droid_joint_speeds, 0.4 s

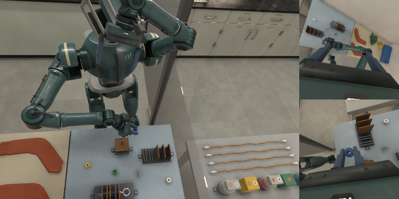R joints 88 34 -101 117 -104 40 8, 395 36 170, 13 63 -77, 98 -19 1, 26. L joints 138 9 -64 73 -70 103 78, 343 -48 653, 43 -35 -83, -13 -93 33, 110. Torso joints 476. Base. Camera 805 -149 1153, -49 27 -83, 32 94 12

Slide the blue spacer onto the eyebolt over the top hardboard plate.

[0.08, 0.73, 0.14, 0.10, 0.68, 0.16, -0.91, 1.00, 0.00, 0.00, 0.00, 0.00, 0.00, 0.00, 0.00, 0.00, 0.001, 0.000, 0.000, 0.000]
